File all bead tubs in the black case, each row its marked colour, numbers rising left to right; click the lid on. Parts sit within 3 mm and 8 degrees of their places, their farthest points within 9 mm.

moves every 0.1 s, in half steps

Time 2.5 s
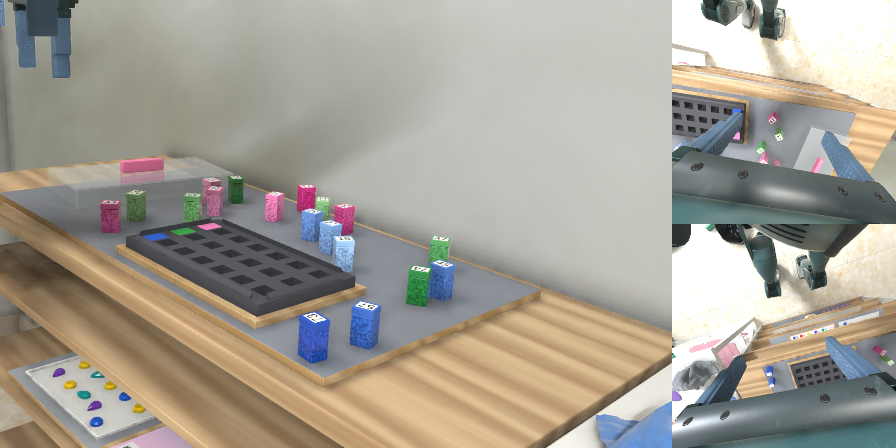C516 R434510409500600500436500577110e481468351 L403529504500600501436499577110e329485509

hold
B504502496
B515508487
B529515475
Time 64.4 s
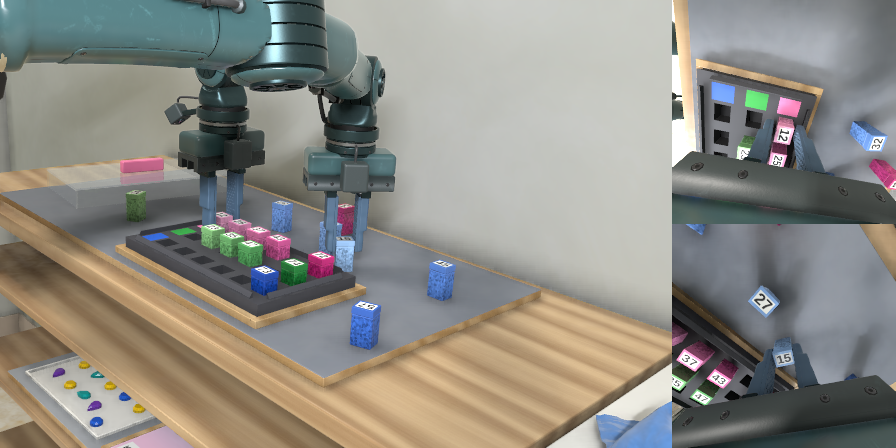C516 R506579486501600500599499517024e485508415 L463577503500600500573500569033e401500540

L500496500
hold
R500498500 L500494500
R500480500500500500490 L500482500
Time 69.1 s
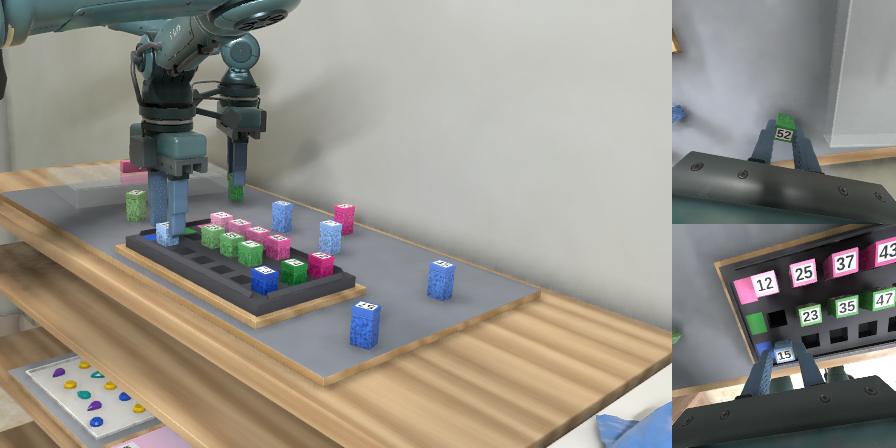C516 R448575488501600500569500427034e478496423 L461575562500600500463500593024e390503545

R510458490500506500500 L503432483500514500500e493466501
R521456482500512500500 L507422465500530500500
R540472463500522500500 L514434432500556500500
R557490449500532500500 L522456405499578501500
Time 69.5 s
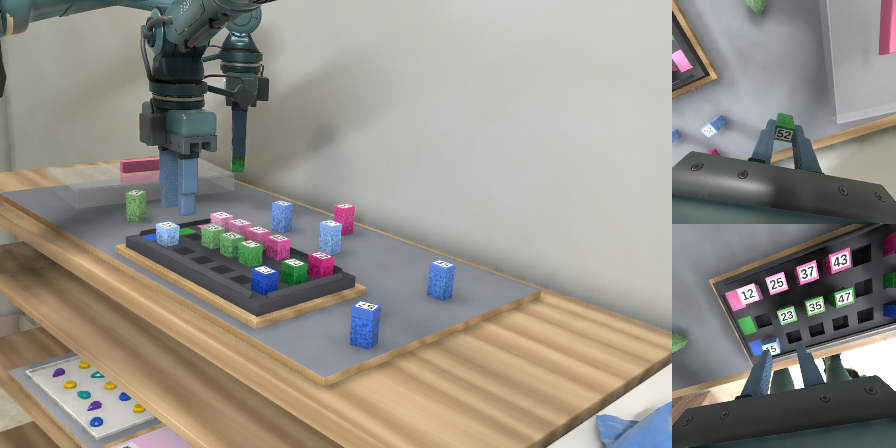C516 R454568482501600500560500420034e481490418 L463562552500600501491499600024e388496545

R567500440500538500500 L527480386499592501500
R570500437500538500500 L529494381500596500500e533492487
R571500435500538500500 L528500380500598500500e540490483
R571500435500540500500 L528500380500600500500e547492479
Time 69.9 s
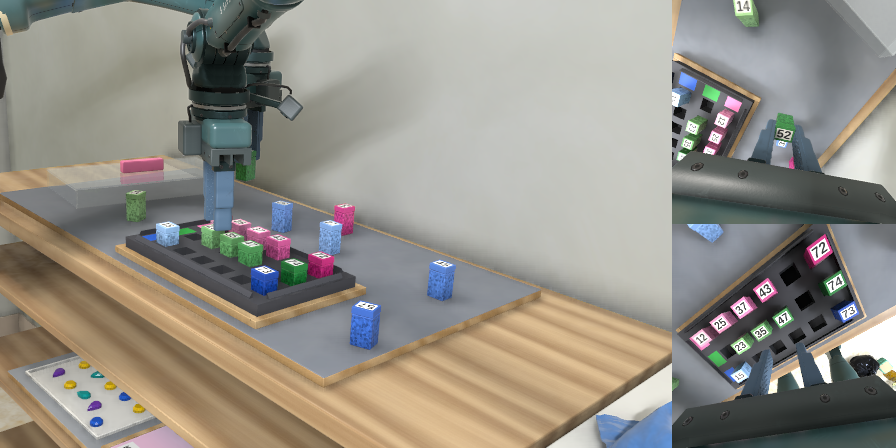C516 R469568469501600501536500407034e489487404 L468560527499600501557499582024e395495542

R570500437499540501500 L529500379499600499500e554496475
R570500437499540501500 L528500377499600499500e558500471
R572500437499540499500 L526500379500600500500e561498465
R571502435499540499500 L528500380500598500500e564502459
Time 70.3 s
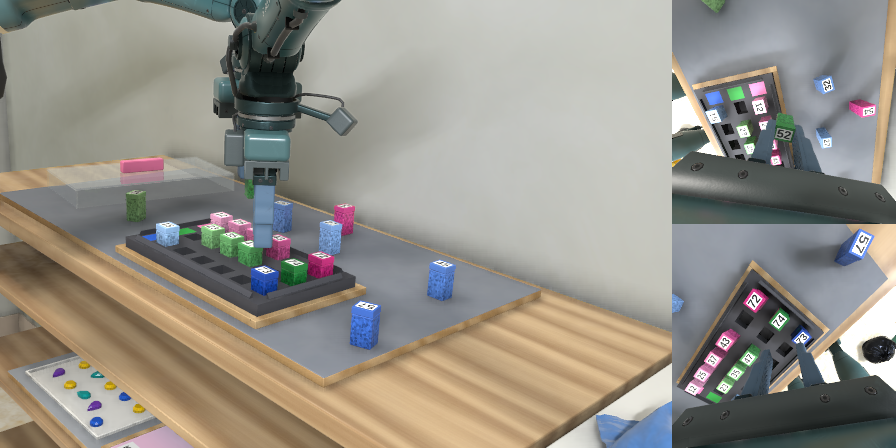C516 R483568456501600500507500400034e494486389 L474560502500600502597500524024e406494536

R570500437500540500500 L528500380500598500500e564502454
R570500437500540500500 L528502380500598500500e570506445
R571500435500538500500 L528504380500598500500e565504441
R572500437500538500500 L526512387499594501500e564512437
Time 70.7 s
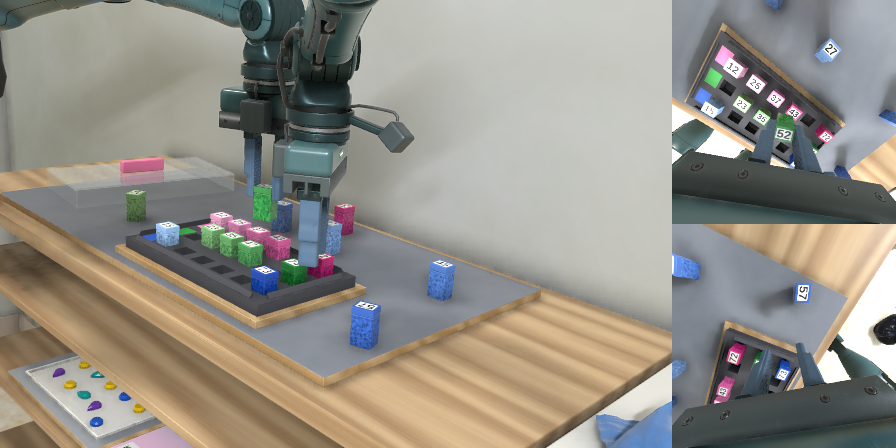C516 R498568443501600501479501402034e496485374 L480561477500600502589501455024e421495525

R568508438500538500500 L522530408500578500500e551520444
R563516444499536499500 L516544434499556499500
R547522456499528499500 L509546466499530499500
R533520473500518500500 L503534489
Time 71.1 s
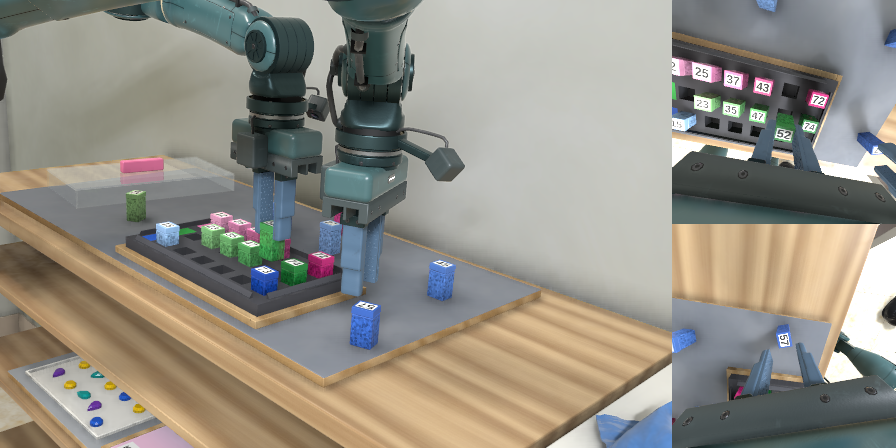C516 R510571432501600500457501410034e497487364 L483569465501600501569501427024e429500516

R516514487500508500500 L500520500
L499508501500500500500
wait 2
L500500500
hold
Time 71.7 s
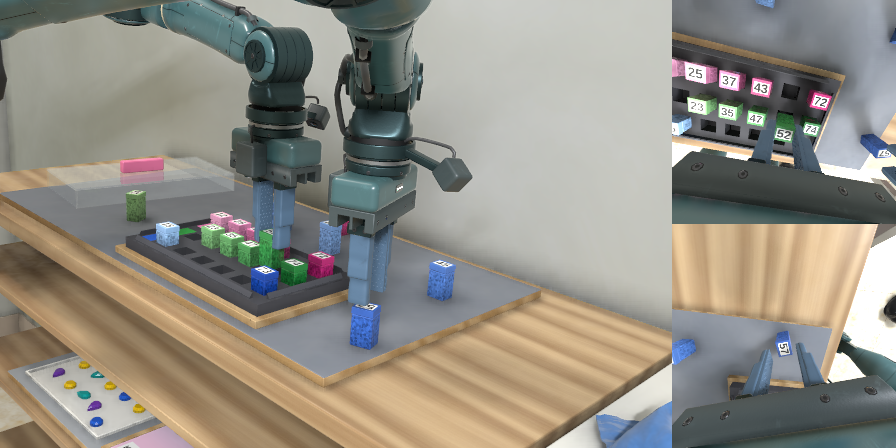C516 R511572431501600500455501411034e497489363 L483571465501600501569500427024e429501516

R500504500 L500504500
R500508500 L500508500
R500512500 L501512501
R500512500 L501512501
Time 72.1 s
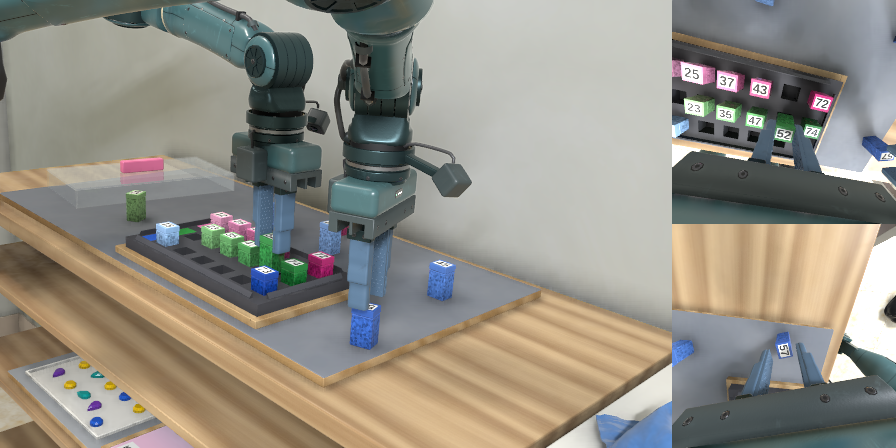C516 R511574431501600500455501411034e497489363 L483572466501600501569500427024e429502516

R500512500 L500512500
R500512500 L499512499
R500512500 L500514500
R500510500 L500512500
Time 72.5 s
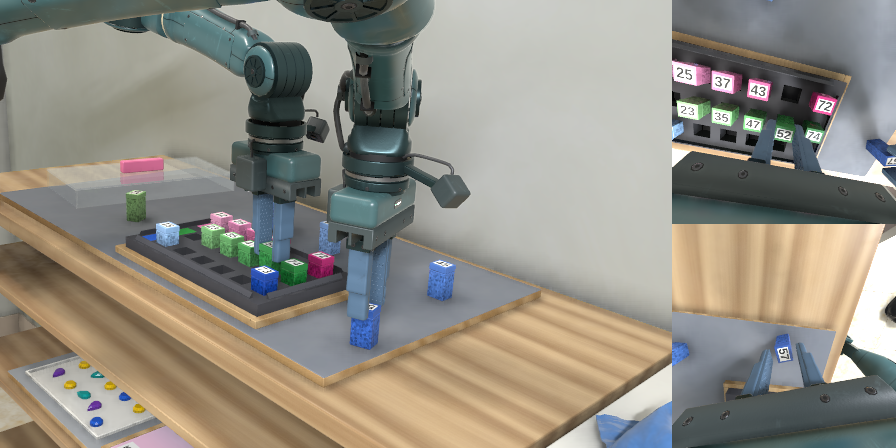C516 R511576431501600500455500411034e497490364 L483575466501600501569500427024e429503516

R500510500 L500512500
R500512500 L500512500
R500512500 L500510500
L500506500
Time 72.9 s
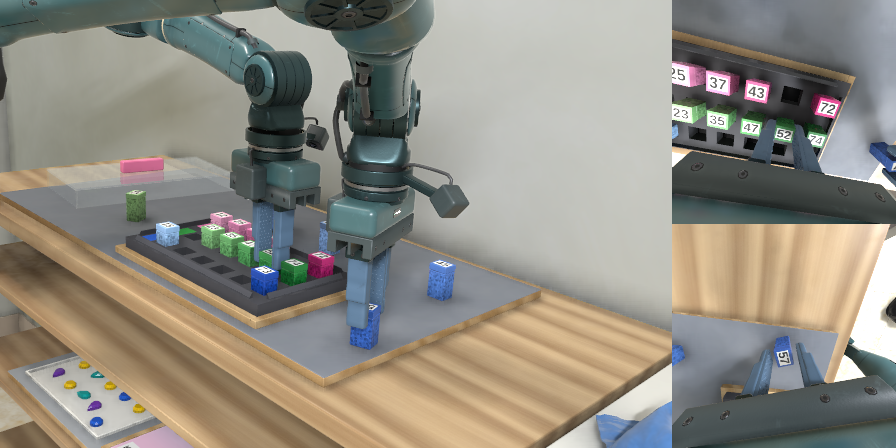C516 R511579431501600500455500411034e497492364 L483577466501600501569500427024e430505516

hold
hold
R499500501500500500479 L500500500500500500510
R500502500 L500498500
hold
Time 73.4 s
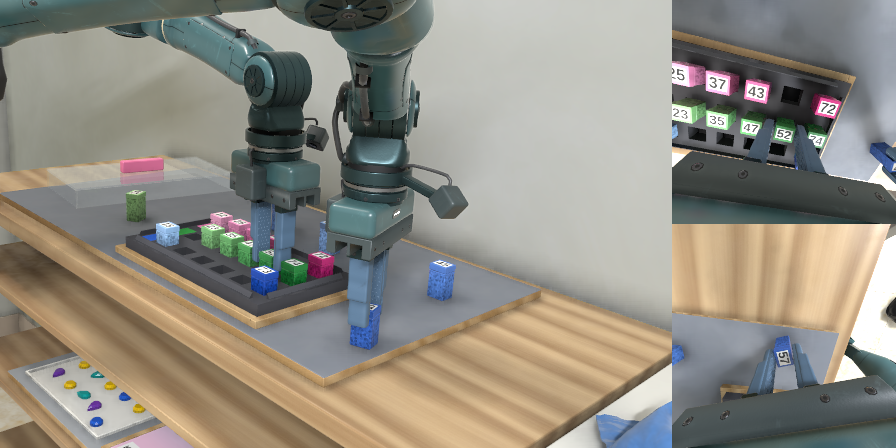C516 R511579431501600500455500411021e498492364 L483577466501600501569500427033e430505515

hold
L500498500
R500498500 L500494500
R500480500500500500490 L500480500
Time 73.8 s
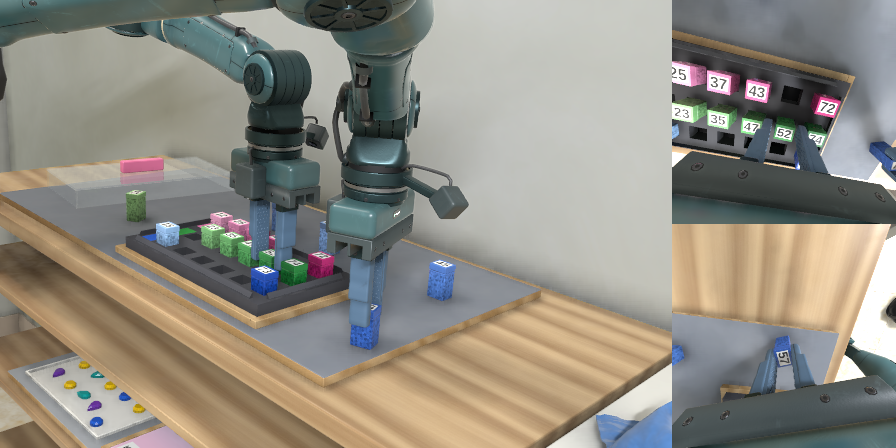C516 R511579431501600500455500411020e498492364 L483576466501600501569500427034e430505516

R499456501500498500500e496476496 L501466501
R494432506500486500500e493466493 L504456510501500499500
R487422510500470500500e492464494 L508458523503500497500
R476436518500444500500e493472501 L517472545504500496500
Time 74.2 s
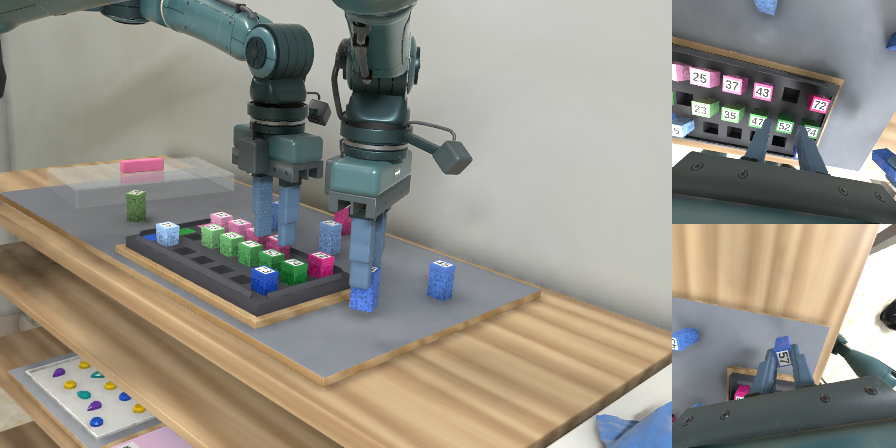C516 R510567432501600500465501406020e496486363 L484569468502600502569500427034e428500517

R465456527500422500500e497482514 L525488562507500493500
R459480532499406501500e501496524 L529500575509498492500
R459492535500402500500e503502528 L532502578510498490500
R457500534500400500500e503506531 L531500579510500490500
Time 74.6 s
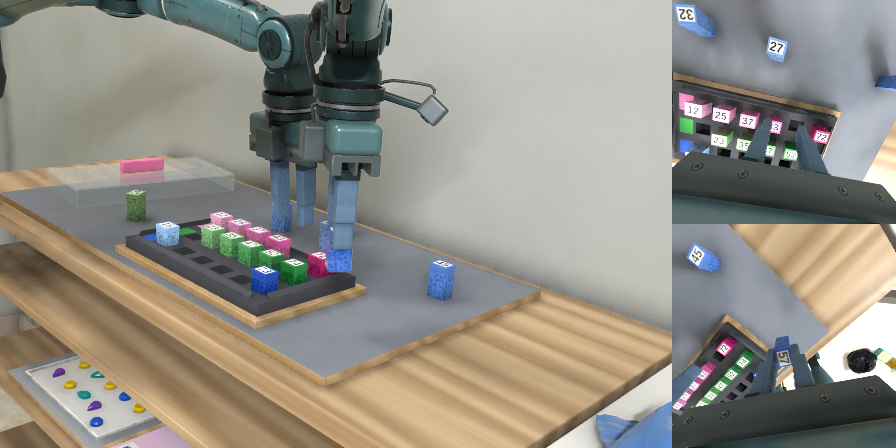C516 R502561438501600500526500403020e496484367 L489567482507599508570501428034e425499521

R456500532500398500500e503506531 L531498579510500490500
R456500535500398500500e503506531 L531500579509500492500
R456502535500400500500e501506533 L531500579509498492500
R457502534500400500500e501510533 L529502578510498490500
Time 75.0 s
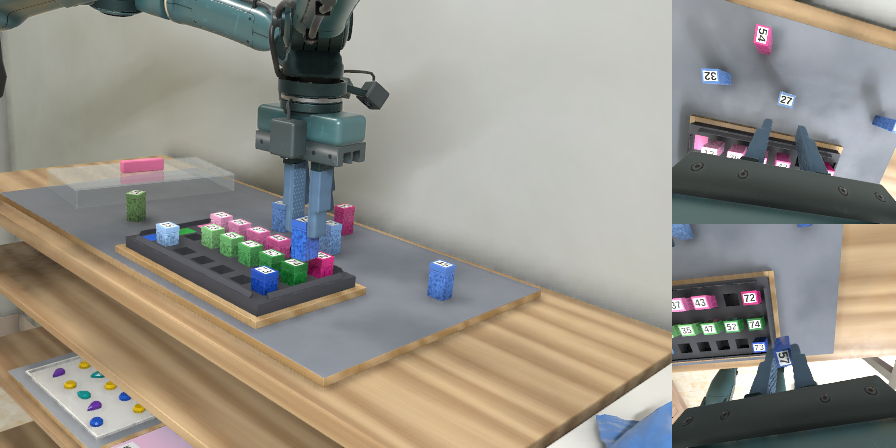C516 R493561445501600500583499444020e496485373 L496567498513598514570501428034e422499524

R456500532501398501500e500508534 L531500579510500490500
R457498534501398501500 L531500577510500490500
R457502534500400500500 L531502579510500490500
R457506534500402500500 L528506577509498492500
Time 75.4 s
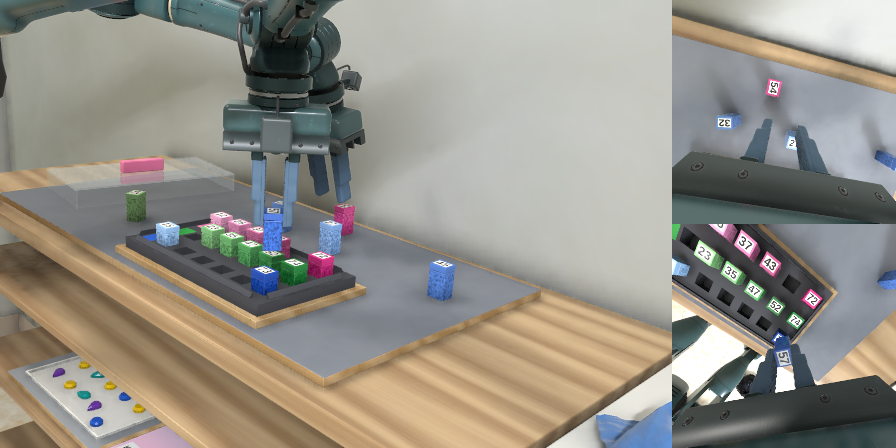C516 R484561452501600500599499514020e496487381 L502567515520596521570501429034e421500526

R459512532500404500500 L528510571507498490500
R467528527500422500500 L521516552506500492500
R476542518500444500500 L514518534e501508499
R487546510501470501500e500522517 L507512516
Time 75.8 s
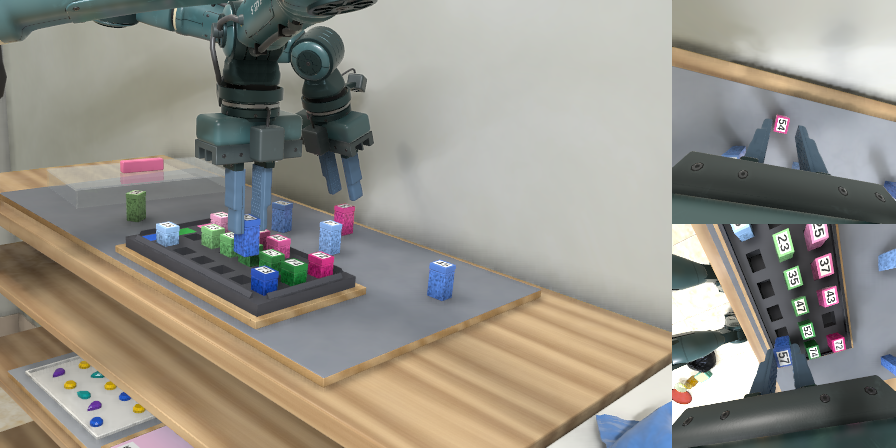C516 R477566458501600500577499564020e496491388 L506570526524594524570500429034e421503526

R496536504501488501500e500512508 L504504504501500499500
R500520500e500504503
Re500504503
hold
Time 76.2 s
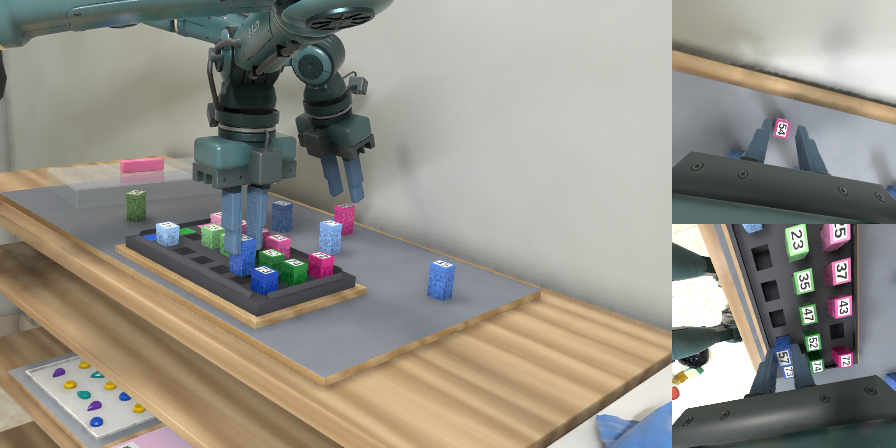C516 R476571458500600500573500568020e496493390 L507571527525594525570500429034e421503526

hold
hold
hold
R500502497 L497502500
R501506496 L497506500
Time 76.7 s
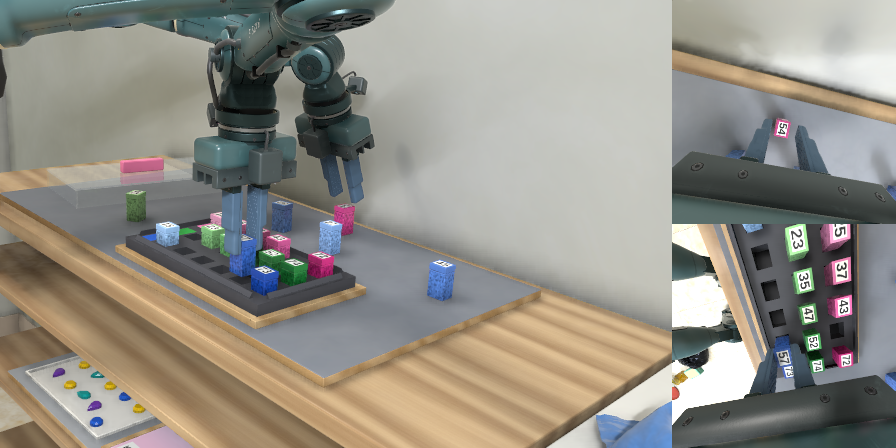C516 R476571458500600500573499568020e496493389 L506571527525594525570500429034e421502526

R501512496 L497510500
R501512499 L499512499
R500512500 L500512500
R499512501 L500512500
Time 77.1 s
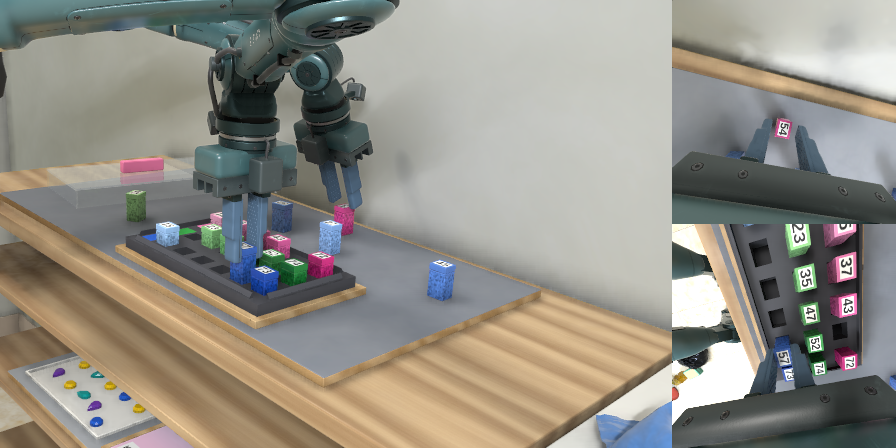C516 R476574458500600500573500568020e496495389 L506573527525594525570500429034e421504526

R500512500 L500510500
R500512500 L500510500
R500512500 L500510500
R500512500 L500512500
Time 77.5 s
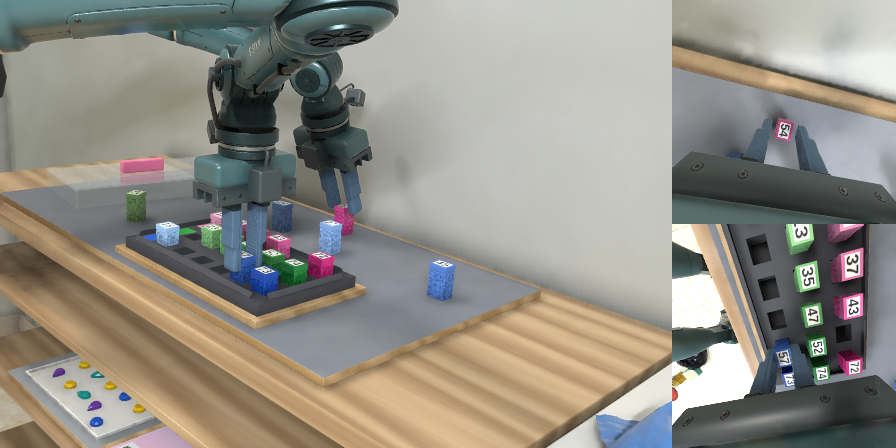C516 R476576458500600500573500568020e496496390 L506575527525594525570500429034e421505526

R500512500 L500512500
R500510500 L500510500
hold
hold
hold
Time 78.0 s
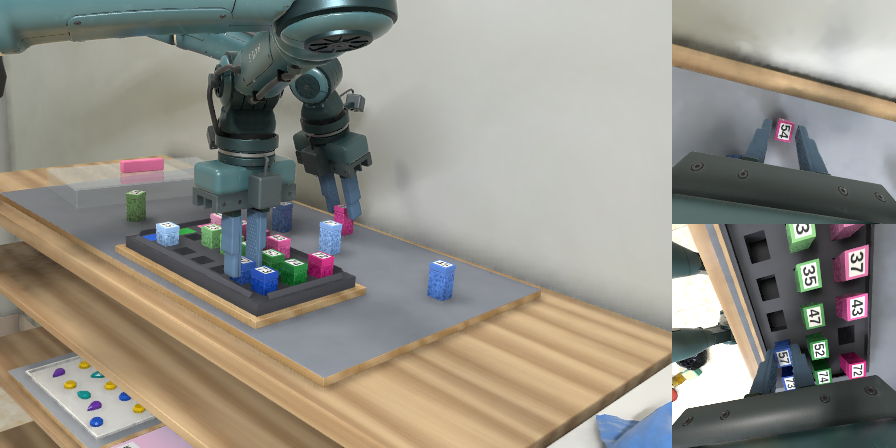C516 R476578458500600500573500568020e496497390 L506577527525594525570500429034e421506526

R500500500500500500513 L500500500500500500479
R500498500 L500502500
hold
hold
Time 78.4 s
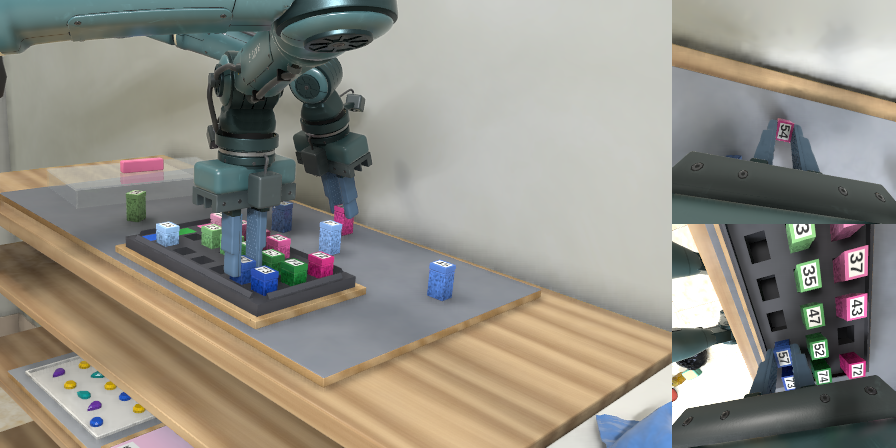C516 R476578458500600500573500568020e496497390 L506577527525594525570500429020e421506526

R500498500
R500494500 L500498500
R500480500 L500480500500500500490
R503466500500502500500 L500456497500498500500
